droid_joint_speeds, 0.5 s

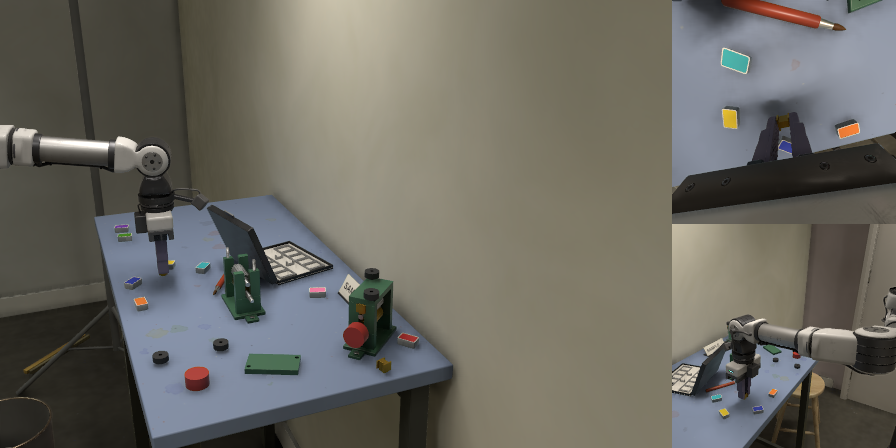R joints -78 98 96 100 83 83 -6, 692 246 42, 0 0 -100, -26 -97 0, 16. Torso joints 604. Base. Camera 304 -1002 603, 51 79 -35, 84 -54 0

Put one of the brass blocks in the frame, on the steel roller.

[0.26, 0.21, -0.21, -0.15, -0.24, 0.19, -0.21, 1.00, 0.000, 0.000, 0.000, 0.000]
